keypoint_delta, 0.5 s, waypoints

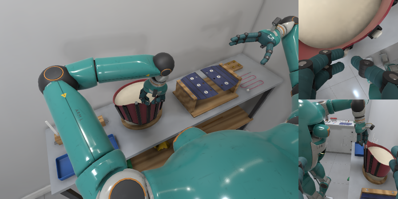R 376 391 585, -85 16 -51, -53 -10 84, 126, tips 0 -75 146, 12 74 147, -12 74 147. L -17 551 471, -20 96 18, 97 22 -11, 10, tips 0 13 145, 12 -14 146, -12 -13 145. Base. Camera 804, -3 75 66, 100 4 0

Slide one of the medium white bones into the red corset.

R500500500 L412445488539502499508504503t500509501i500493501m500493501 B500500500
